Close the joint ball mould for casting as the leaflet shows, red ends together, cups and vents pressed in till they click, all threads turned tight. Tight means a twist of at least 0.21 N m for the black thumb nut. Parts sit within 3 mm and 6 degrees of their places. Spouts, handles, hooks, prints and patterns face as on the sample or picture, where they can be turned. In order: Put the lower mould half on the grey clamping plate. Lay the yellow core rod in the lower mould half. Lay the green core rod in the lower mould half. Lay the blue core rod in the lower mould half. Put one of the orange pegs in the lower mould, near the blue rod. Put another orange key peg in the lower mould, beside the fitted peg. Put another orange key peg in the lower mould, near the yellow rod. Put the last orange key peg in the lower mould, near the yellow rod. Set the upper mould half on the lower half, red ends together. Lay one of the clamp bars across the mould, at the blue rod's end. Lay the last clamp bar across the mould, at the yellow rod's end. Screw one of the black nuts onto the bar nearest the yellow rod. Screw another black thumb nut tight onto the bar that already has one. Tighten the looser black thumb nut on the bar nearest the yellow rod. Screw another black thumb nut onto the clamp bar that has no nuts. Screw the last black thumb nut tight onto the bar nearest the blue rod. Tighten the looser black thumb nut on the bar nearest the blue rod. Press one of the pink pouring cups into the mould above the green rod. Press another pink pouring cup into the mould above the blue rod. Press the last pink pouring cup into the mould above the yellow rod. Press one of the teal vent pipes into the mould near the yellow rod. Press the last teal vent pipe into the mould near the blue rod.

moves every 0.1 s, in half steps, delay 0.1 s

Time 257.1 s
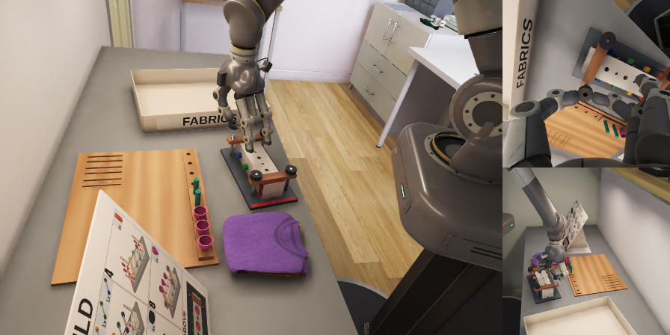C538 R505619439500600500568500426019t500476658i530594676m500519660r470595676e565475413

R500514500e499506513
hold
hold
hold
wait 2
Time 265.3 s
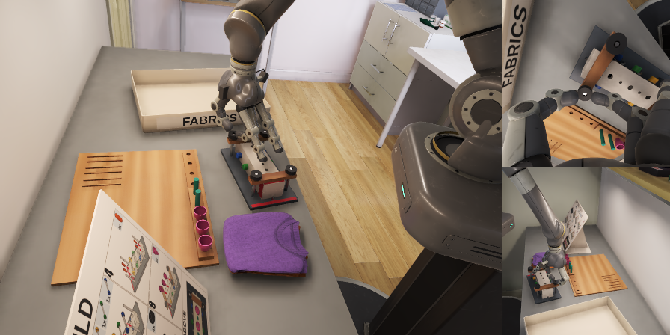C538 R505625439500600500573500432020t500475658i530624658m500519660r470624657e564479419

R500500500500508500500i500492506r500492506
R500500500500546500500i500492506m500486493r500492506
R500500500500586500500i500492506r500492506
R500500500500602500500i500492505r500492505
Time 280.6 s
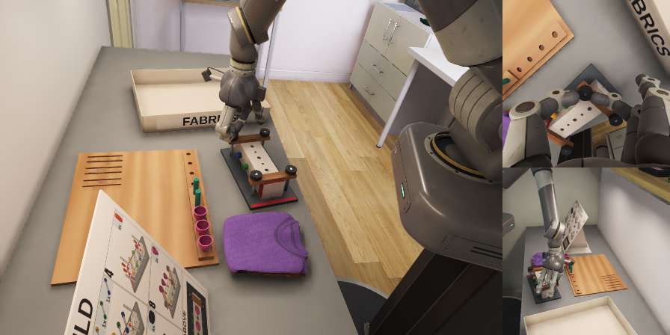C538 R505626440500600500549500587019t500477658i530595676m500519661r470607671e536486378

hold
hold
R500500500500494500500t500504498m500492496r500501500
R500500500500482500500t500499500m500499500
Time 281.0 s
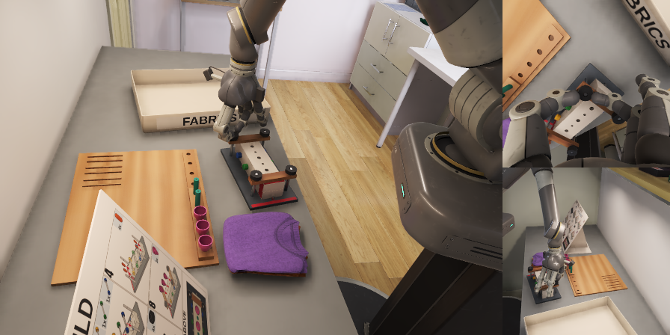C538 R505626440500600500552500586019t500477658i530595676m500519661r470607671e535487377

R500500500500448500500t500498500m500502500
R498500501500412500500t500497500m500503500r500501500
R498500501500398500500t500495500m500505500r500498502
R500500500500396500500t500497500i500507497m500504500r500504498
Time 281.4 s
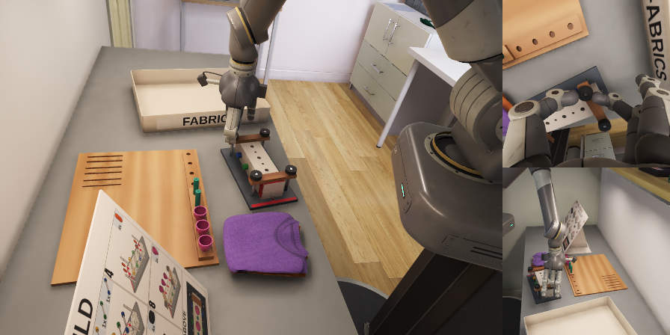C538 R505626440500600500506500600022t500475658i530595676m500521661r470608670e538484381

R500500500500396500500t500499500i500517491r500509493
R500500500500396500500i500521487r500512491
R499500498500396500500i500519487r500508494e520490529
R499498498500396500500i500514489r500507495
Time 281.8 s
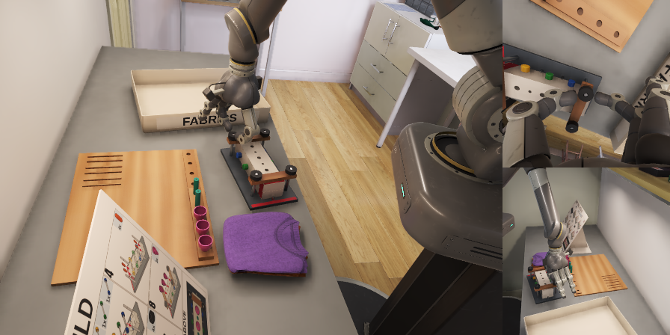C538 R504626440500600500431500573027t500473658i530612667m500524661r470613667e544481390

R499500498500396500500i500510492r500505496
R500500500500396500500m500500499r500505496
R500500500500396500500i500503497r500506494
R499500498500396500500r500506494
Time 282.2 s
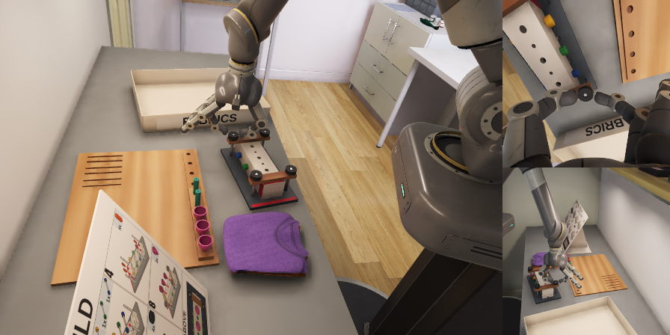C538 R504626439500600500400500500027t500473658i530624658m500524660r470619662e548479397

R502500499500398500500
R502500499500398500500i500501499
R502500499500396500500r500505496
R500500500500396500500
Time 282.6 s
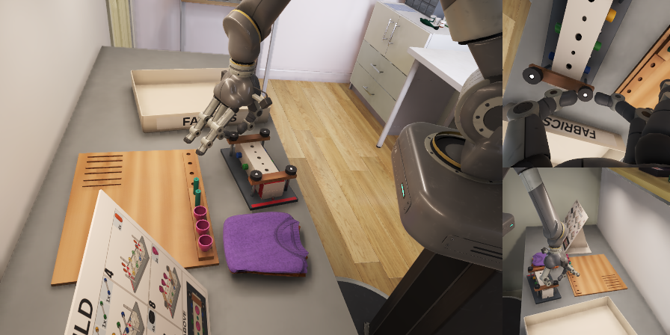C538 R504626439500600500431500428027t500473658i530624657m500524660r470619662e554478405

R500500500500396500500
R502500499500396500500r500504496
R502500499500398500500e518502525
R502500499500398500500
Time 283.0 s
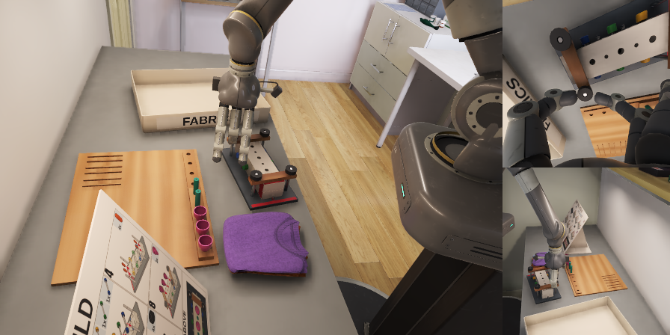C538 R505626439500600500505500400027t500473658i530625657m500524660r470622659e559478412

R502500499500396500500r500504496
R503500501500404500500r500503497
R501500502500442500500
R498500501500482500500
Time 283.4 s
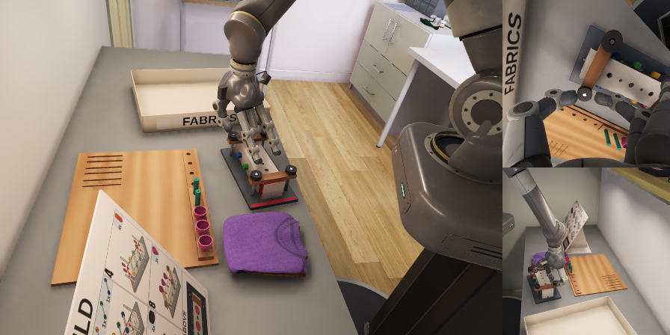C538 R505626439500600500571500429027t500473658i530625657m500524660r470621660e563479418

R497500499500498500500
Rr500503497
Rt500505499m500496500r500505496
Rm500495500
hold
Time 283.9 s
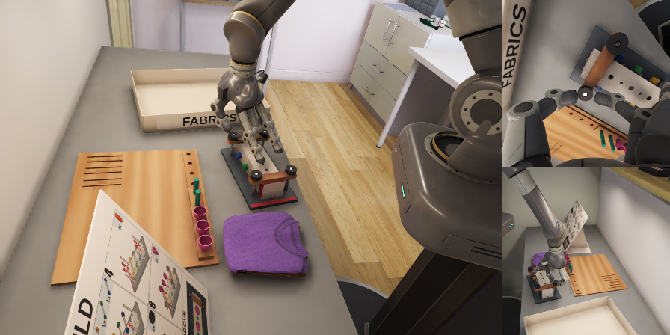C538 R505626439500600500573500432024t500475658i530625657m500522660r470620661e563480419

Rt500499500m500495500
Rt500499500m500499500
R502500499t500505497i500497503m500491495r500500499
Rt500512494i500494505m500482490r500496503
Rt500517491i500493506m500476485r500493506
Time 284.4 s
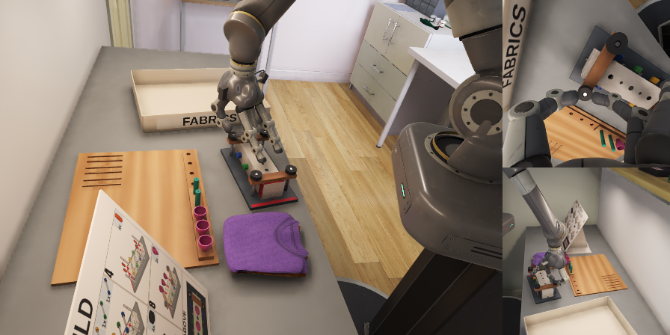C538 R505626439500600500573500432020t500475658i530624657m500519660r470623659e563480419

R500500500500508500500t500516491i500492506r500493506
R500500500500544500500t500518491i500492506m500474484r500494504
R500500500500584500500i500492506r500495504
R500500500500600500500i500492505r500496503
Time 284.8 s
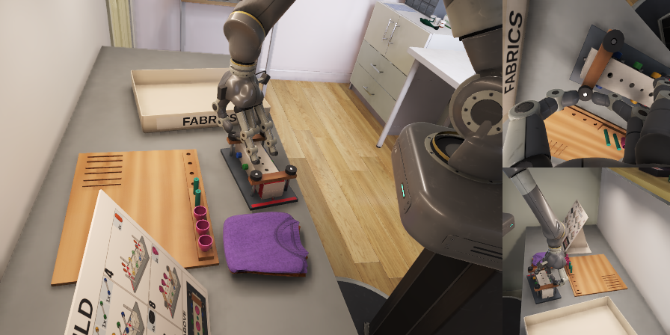C538 R505626439500600500562500422020t500476658i530616664m500519660r470613667e563479418

R500500500500602500500i500492505r500494504
R500500500498604501500t500517490i500492505r500496502
R500500500498602501500i500492505m500473483r500499501e475498467
R500500500499602498500i500492505r500499501
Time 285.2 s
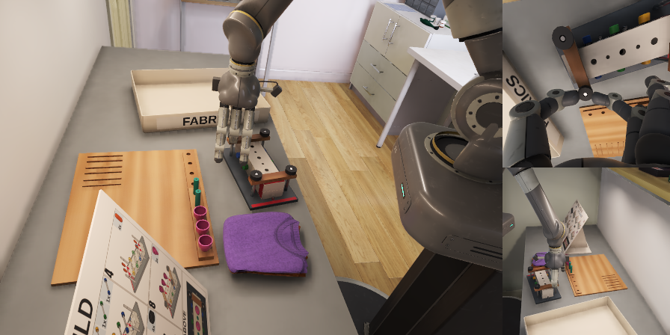C538 R504626439500600500488500401019t500477659i530606670m500519661r470606671e558478412

R499500498499602498500i500492504r500496502
R500500500500602500500r500499501
R500500500500600500500
R500500500500582500500i500497501r500500499
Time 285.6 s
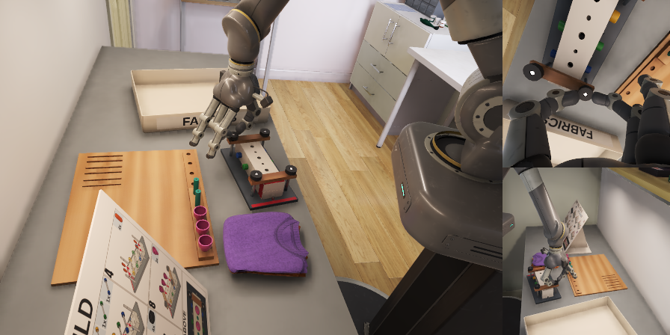C538 R504626439500600500421500439019t500477659i530597675m500519661r470604673e553478404

R500500500500562500500r500502499
R499500498500554500500
R499500498500552500500
R500500500500552500500
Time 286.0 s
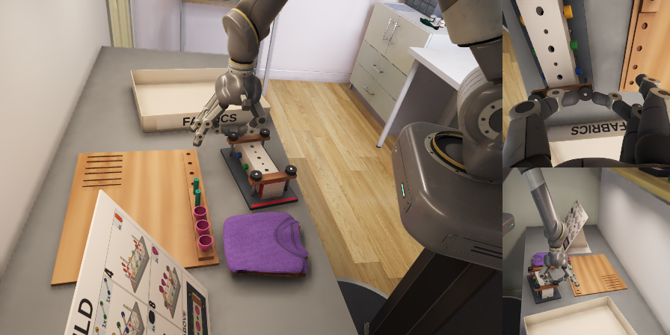C538 R504626440500600500401500489019t500476659i530595676m500519661r470604673e550479400

R500500500500552500500
R500500500501554502500
R499500498503554501500
R499500498502552499500
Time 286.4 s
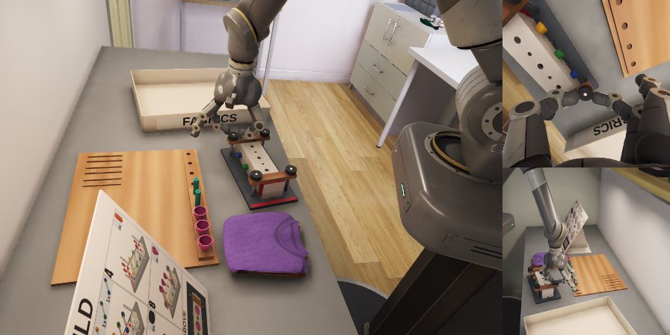C538 R504626440500600500405500530019t500476659i530594676m500519661r470606672e547479396

R499500498500552500500
R500500500500554500500
R500500500500554500500
R500500500500554500500
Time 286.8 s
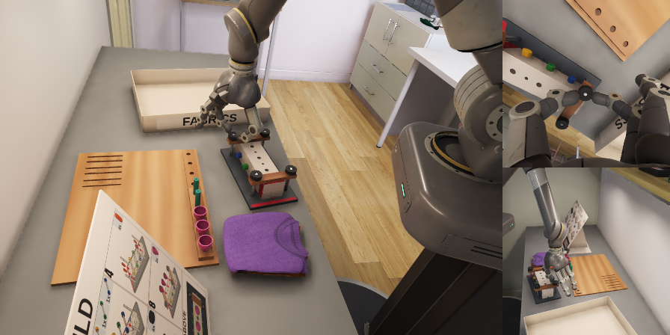C538 R504626440500600500425500566019t500476659i530594676m500519661r470606672e544480392

R500500500500554500500
R499500498500552500500
R499500498500554500500e486508473
R500500500500554500500
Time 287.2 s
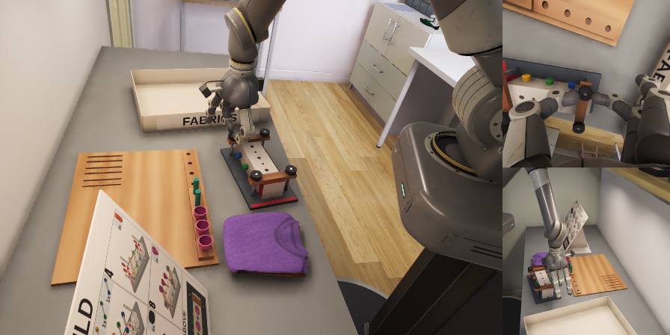C538 R505626440500600500458500591019t500477659i530594676m500519661r470606672e542482388

R499500498500550500500
R499500498500538500500
R500500500500526500500
R500500500502520499500
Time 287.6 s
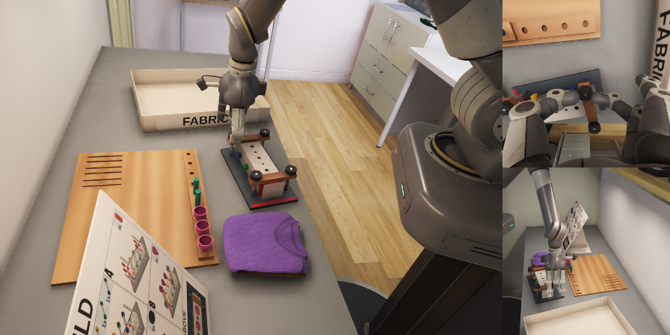C538 R505626440500600499493501600019t500477659i530594676m500519661r470606672e539483384

R502500499502520499500
R502500499500520500500
R502500499500518500500
R502500499500518500500
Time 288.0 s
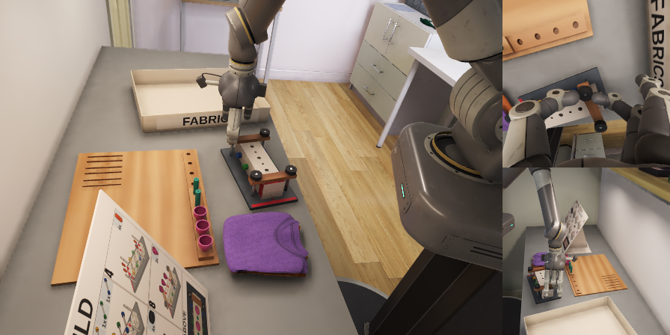C538 R505626440500600500508500600019t500477659i530594676m500519661r470606672e538484382

R500500500500520500500
R500500500500520500500
R501500497500518500500
R501500497500518500500
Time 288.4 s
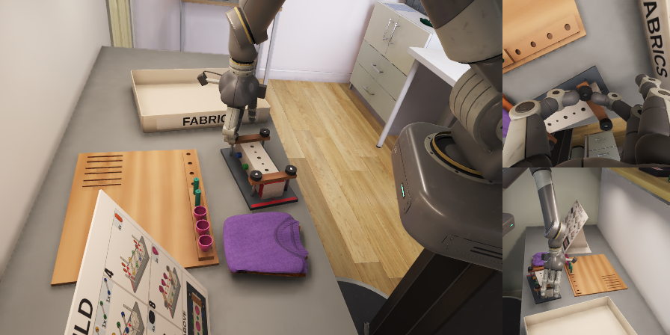C538 R505626440500600500522500598018t500477659i530594676m500518660r470606672e537485381

R499500498500520500500
R500500500500534500500
R502500499500544500500
R499500498500530500500
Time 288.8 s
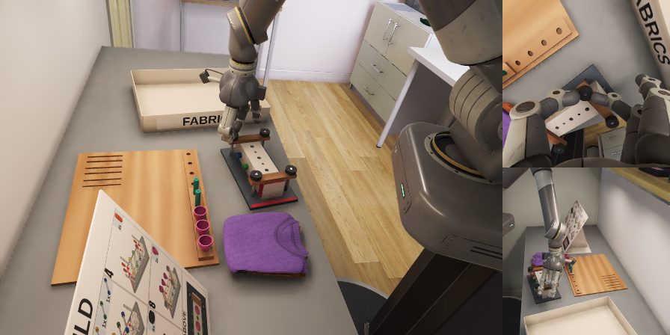C538 R505626440500600500539500592018t500477659i530594676m500518660r470606672e536486379

R499500498500512500500
R500500500500496500500
hold
hold
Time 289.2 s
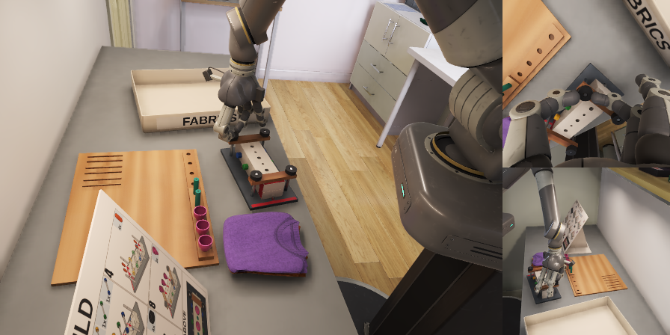C538 R505626440500600500549500587018t500477659i530594676m500518660r470606672e535487377

hold
hold
R500500500500496500500t500510494m500483491r500501499
R500500500501484502500t500502499m500497499r500501500
R500500500503454501500t500499500m500501500
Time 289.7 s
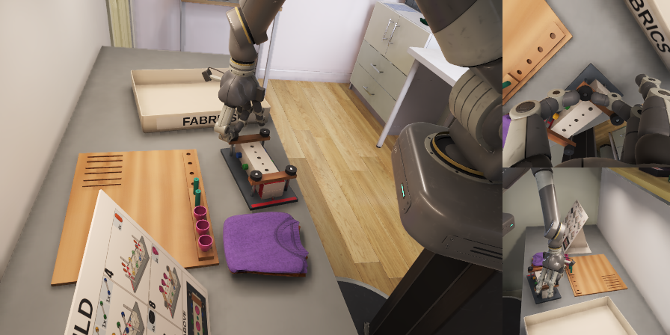C538 R505626440500600500547500589018t500477659i530594676m500518660r470605672e535487378

R500500500502426499500t500497500m500503500
R498500501500414500500t500496500m500504500r500501499
R498500501500412500500t500495500m500504500
R500500500500412500500t500498500i500510495m500504500r500505497
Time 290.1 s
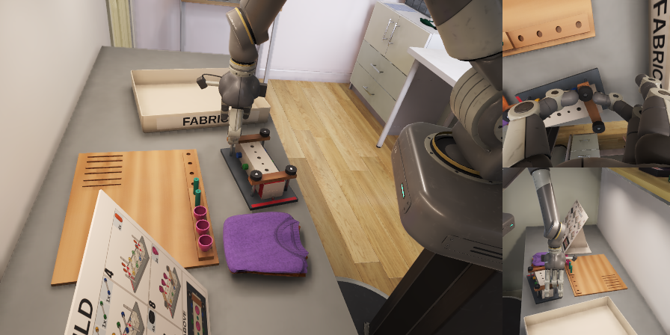C538 R505626440500600500492500600023t500474659i530594676m500521661r470606671e539483383

R499498498500418500500i500519489r500512492
R500500500499450498500i500520489m500501499r500513490
R500500500t500501499i500519487r500512491
Ri500513490r500509492
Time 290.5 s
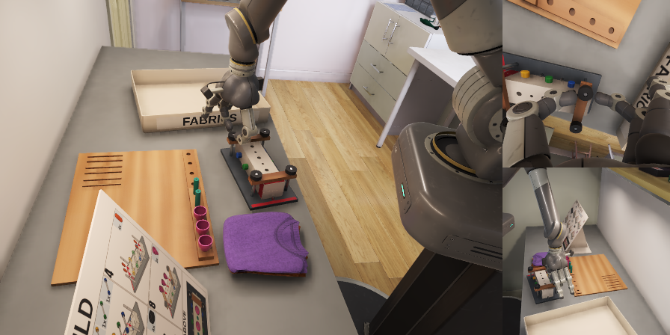C538 R505626440500600500447500585028t500473658i530613666m500524660r470615665e543481389

Ri500509493r500509492
Rt500504500i500506495m500496500
Rt500505500m500495500
hold
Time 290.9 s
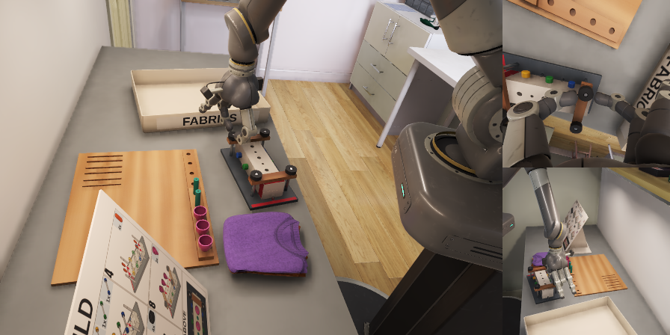C538 R504626440500600500447500585024t500475658i530624657m500522660r470621661e543481389

Rt500504500m500495500
Rt500499500m500499500
Rt500505497i500502498m500490495r500502498
Rt500511493i500498501m500481489r500498501
Rt500515491i500495504m500475484r500494505
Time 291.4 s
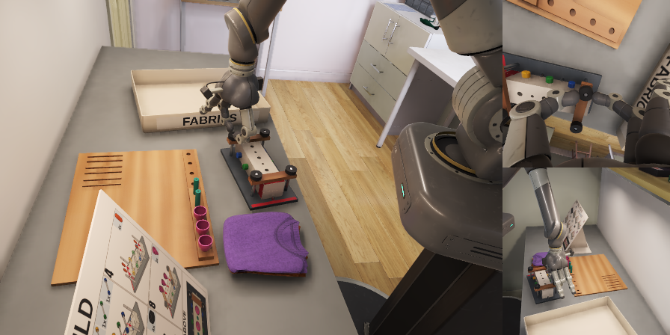C538 R504626440500600500448500585020t500477658i530621661m500520660r470621660e543481389

R500500500500504500500i500493505r500493505
R500500500500520500500t500517491i500495504m500473484r500494504
R501500502501540502500i500497502r500495503
R500500500501550502500i500499500r500499501
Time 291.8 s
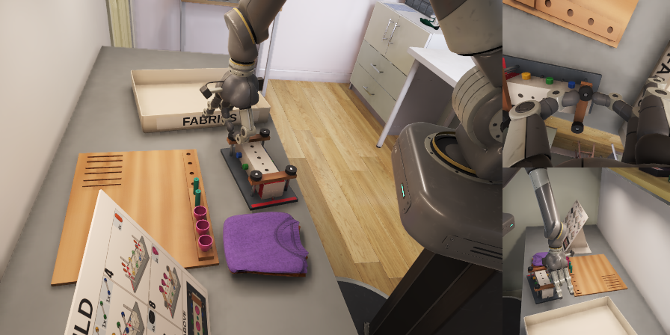C538 R505626440500600500453500588019t500477658i530610669m500519660r470610669e542481388

R502500499500550500500
R500500500500550500500
R500500500500546500500
R500500500500528500500
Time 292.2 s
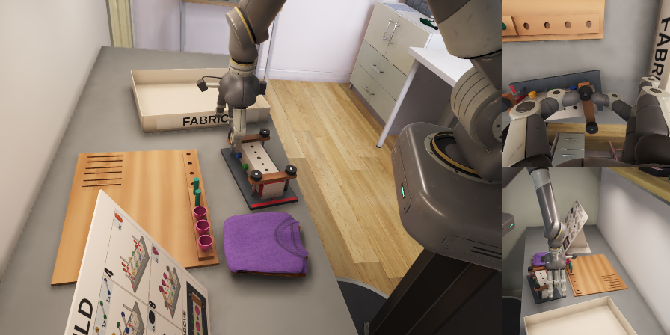C538 R505626440500600500489500599018t500477659i530603673m500518660r470607671e540483385

hold
R500500500500504500500
hold
Rt500513493i500504497m500480489r500499500
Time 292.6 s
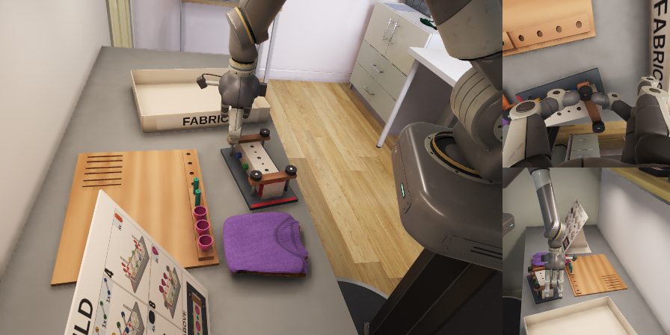C538 R505626440500600500501500600018t500477659i530603674m500518660r470608670e539483384

Rt500504498i500502499m500493497r500499500
Rt500499500i500501500m500501500r500501500
Rt500498500m500502500
Rt500496500m500504500r500505497
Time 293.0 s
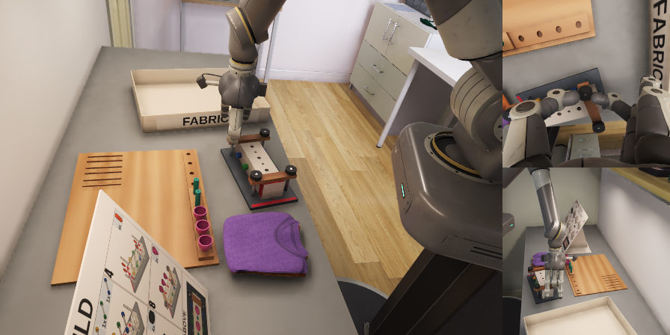C538 R505626440500600500501500600018t500477659i530603674m500519660r470605673e539483384

Rt500495500i500503498m500506500r500505497
Ri500512492r500510493
Rt500498500i500512492r500512491
Ri500511492
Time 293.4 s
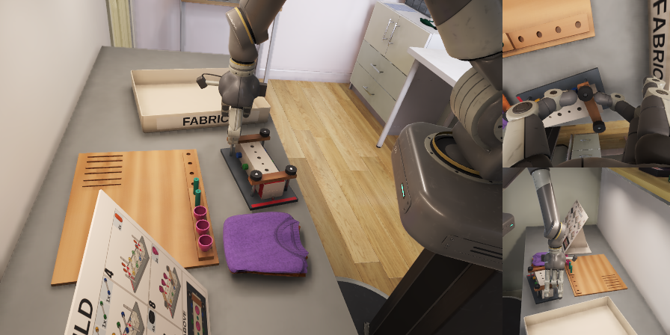C538 R505626440500600500502500600028t500473659i530609670m500524660r470612667e539483383

Rt500501500i500507494r500509492
Ri500505496r500505495
R500498500i500506495r500505496
R502494499r500503497
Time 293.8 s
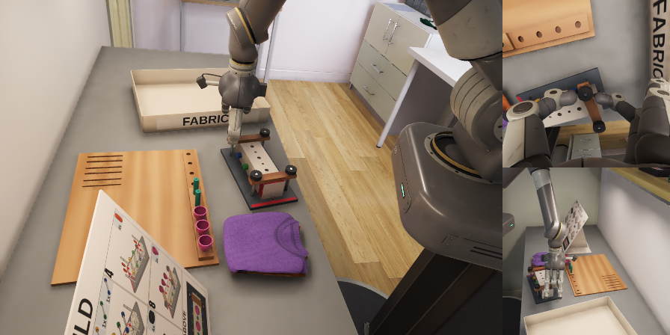C538 R505626440500600500502500600028t500473658i530615666m500525660r470619662e539483383

R502484499i500505496r500503497
R503476501500494500500i500505496r500505496
R515476507500474500500i500505496r500505496
R528480511500454500500i500505496r500508493
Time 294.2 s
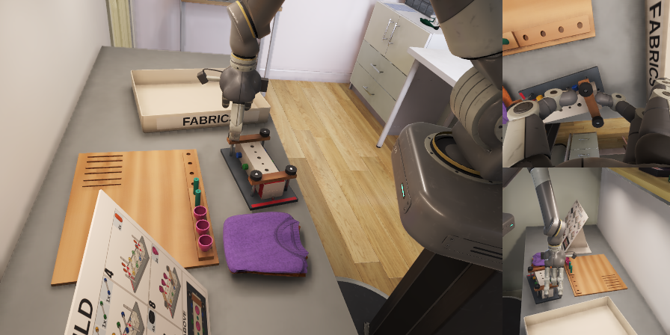C538 R505622440500600500497500600028t500473658i530620662m500525660r470619662e541481383

R533484513500442500500i500504496r500504496
R535490514500438500500
R537494514500436500500i500504496
R537496514499436498500i500503497
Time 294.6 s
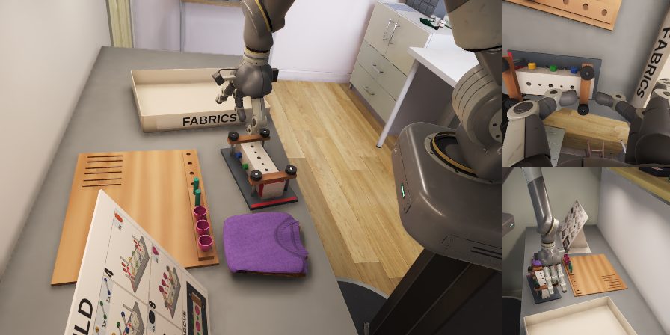C538 R513619443499600500454499589028t500473658i530621661m500525660r470624657e549476388

R535498512499438498500e524488523
R533500513500438500500e523490521
R532502511500442500500i500503497e526490522
R530502512500450500500
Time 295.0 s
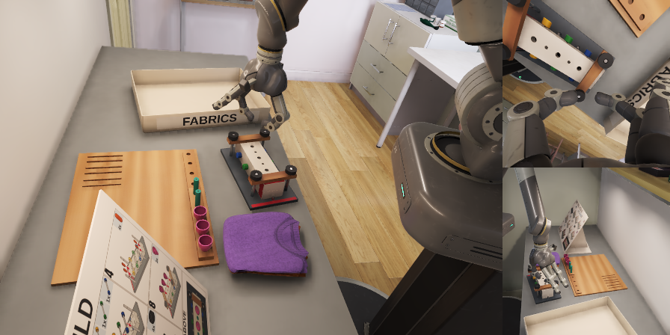C538 R520619446500600500418500557028t500473658i530620661m500525660r470625657e555473394

R525504510500460500500i500503497
R519506506500468500500i500503497
R510508505500480500500i500503497
R505510502i500503497
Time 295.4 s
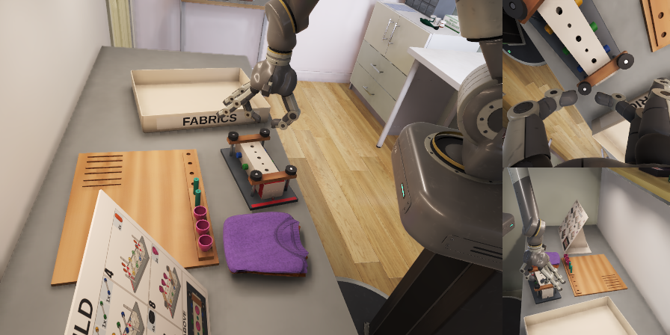C538 R525620448499600500405499531028t500473658i530618663m500525660r470625657e559472399

Ri500503497
hold
R500500500500500500500i500505496
hold
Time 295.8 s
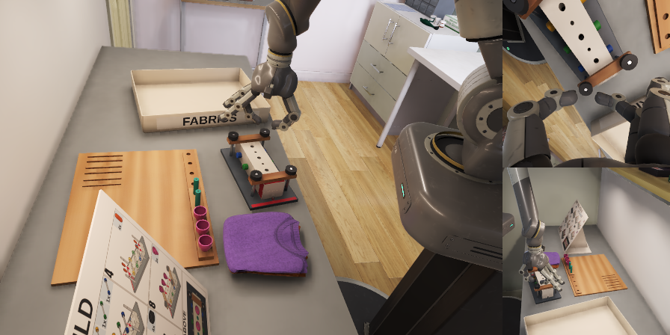C538 R526621448499600500404500529028t500473658i530615665m500525660r470625657e559472400

hold
Ri500505496
Ri500505496
hold
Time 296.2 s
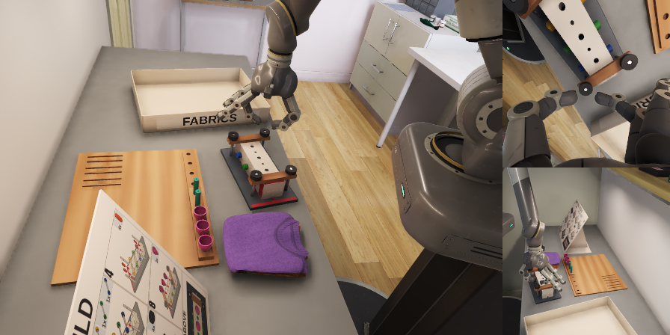C538 R526621448499600500404500529028t500473658i530622660m500525660r470625657e559472400

R500502500
R500512500i500502498
R498522501
R498522501
R500514500
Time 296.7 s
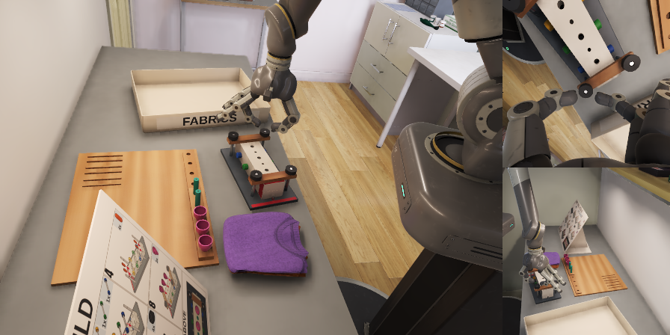C538 R526624448500600500404500529028t500473658i530623659m500525660r470625657e558474401

R502506499
hold
hold
R500500500t500504500i500502498m500495500
Rt500505500
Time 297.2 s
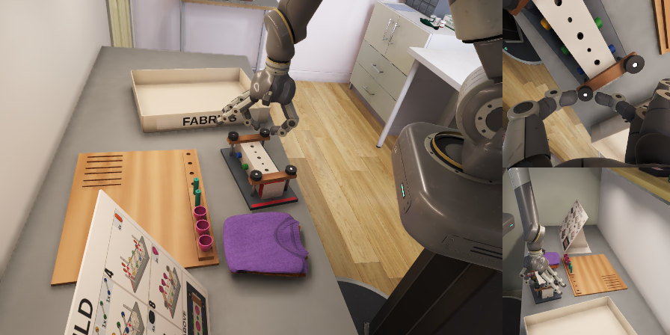C538 R526626448500600500404500529028t500473658i530623659m500525660r470625657e557475402

Rm500495500
Rt500504500m500495500
Rt500499499m500495500
Rt500498499m500498500
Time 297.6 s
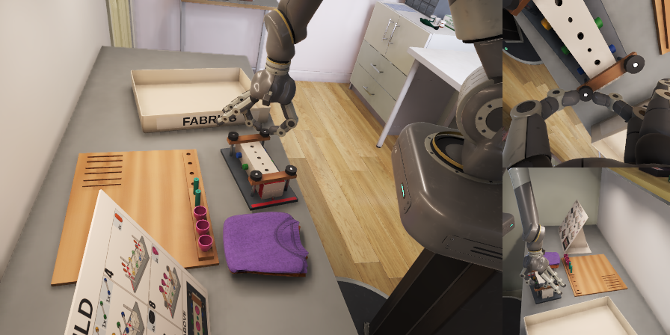C538 R526626448499600500404500529019t500477659i530622659m500519661r470625657e557475402

Rt500505496i500501499m500490495r500497503
Rt500512494i500498502m500482489r500493506
R500500500500506500500t500517491i500494505m500475483r500493506
R500500500500534500500i500492507r500492506
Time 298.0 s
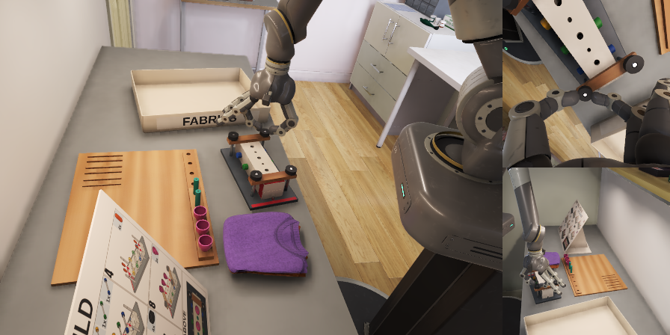C538 R526626448499600500405500530018t500477658i530620661m500518661r470621660e557475402

R500500500500566500500t500518491i500491507m500473483r500492506
R500500500500580500500i500493505r500492506
R500500500500582500500i500495504r500492505
R501502502500580500500t500517490r500492505
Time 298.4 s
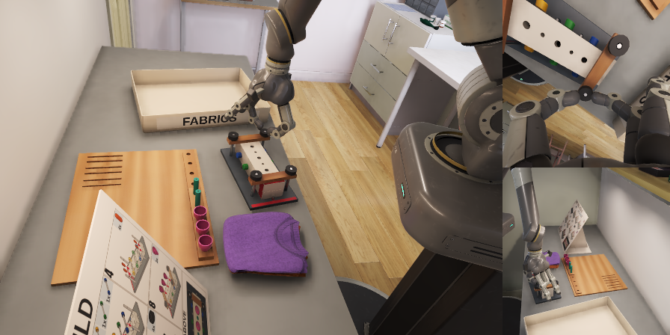C538 R526626448500600500430500572018t500477659i530611668m500519661r470612667e554476399

R501502502502580499500r500492505
R500502500502582499500r500492505
R502502499500580500500r500492505
R502502499500570500500e475514473
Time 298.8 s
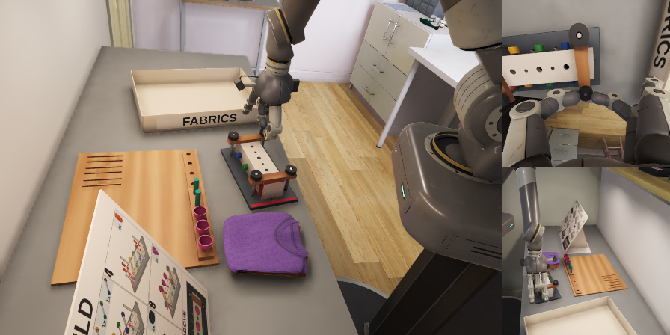C538 R526626448500600500485500599018t500477659i530607671m500519661r470602673e549477393

R502502499500562500500
R502502499500558500500
R502502499500558500500
R502502499501558497500
